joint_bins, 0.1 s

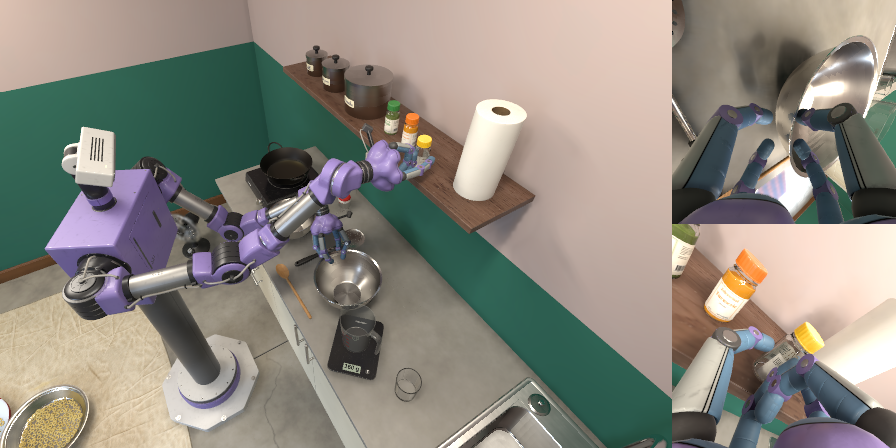R joints 88 -11 45 34 -58 90, 958 -22 647, 90 42 -9, 42 -91 2, 38, tips 0 -32 174, -27 0 110, 2 25 186, 15 0 140. L joints 40 -5 81 76 -129 -143, 719 72 104, 22 -55 -81, 87 -27 42, 51, tips 0 35 179, 35 0 180, 0 -35 179, -35 0 179. Camera 662 -839 1248, 5 69 -72, 100 -7 0

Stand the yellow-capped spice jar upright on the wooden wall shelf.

128 128 128 128 128 128 72 128 127 128 128 128 128 127 128 128 128 128 128 128 128 128 128 128 128 66 128 128 128 128 128 128 128 128 128 128 128 128
